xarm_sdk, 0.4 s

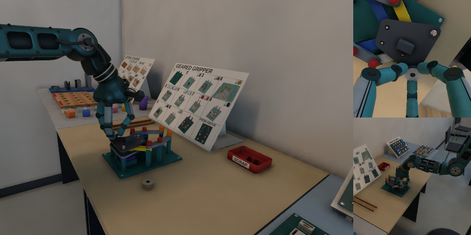R 487 95 86, 1 0 -100, -100 1 -1, 20, tips 0 -17 152, 16 9 152, -17 10 152. Base. Camera 333 -452 318, 53 79 -31, 84 -53 7
arm.set_servo_cartesian([487.2, 95.5, 86.1, -179.3, 0.1, -90.4])
arm.set_gripper_position(117)
arm.move_thumb(0.0, -16.9, 152.2)
arm.move_index(16.3, 9.4, 151.6)
arm.move_middle(-17.1, 9.9, 152.1)
base.move(0.0, 0.0, 0.0)

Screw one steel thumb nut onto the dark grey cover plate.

arm.set_servo_cartesian([486.6, 95.0, 86.1, -179.8, 0.4, -134.7])
arm.set_gripper_position(32)
arm.move_thumb(0.0, -3.0, 145.1)
arm.move_index(-0.9, -1.1, 141.5)
arm.move_middle(1.5, -0.9, 141.7)
